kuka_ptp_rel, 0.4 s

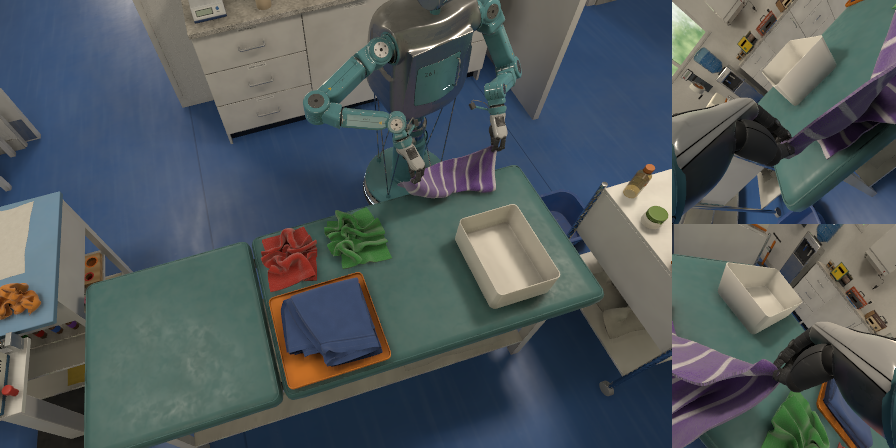R joints 58 77 -64 133 44 -65 60, 439 -303 920, 0 0 -100, 100 3 0, 1, tips 14 41 123, 21 56 125, 3 58 126. L joints 26 25 -46 125 6 -82 38, 438 85 844, 11 -3 -99, -95 28 -11, 0, tips 15 -44 122, 21 -52 125, 4 -51 124. Torso joints 290. Base. Camera 1273 -982 2253, -50 21 -84, 48 88 -7

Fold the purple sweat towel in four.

R: PTP_REL {A1 9.20, A2 -6.93, A3 -0.11, A4 2.07, A5 4.76, A6 -11.81, A7 2.92}
R: GRIP(0.3)
L: PTP_REL {A1 7.67, A2 0.21, A3 8.90, A4 6.34, A5 9.61, A6 -17.60, A7 0.70}
SET_torso({t1 -1.0})
